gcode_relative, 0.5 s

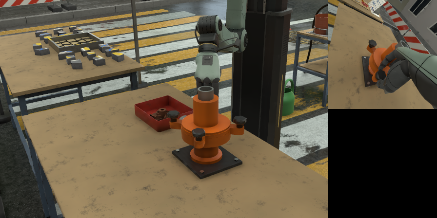R 535 185 940, 0 0 -100, 86 51 0, 18, tips 14 30 148, 30 79 150, 8 55 75, -14 52 67. Base. Camera 1483 852 1440, -67 -62 -41, -67 74 -5

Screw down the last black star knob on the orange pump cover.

G91 G1 X-0.6 Y-0.2 Z-0.7 A0.0 B0.0 C0.0 S21.6
M100 (thumb) -6.9 -17.8 3.5
M100 (index) 3.9 20.9 6.3
M100 (middle) 0.0 -0.5 2.0
M100 (ring) 0.0 -0.5 2.0
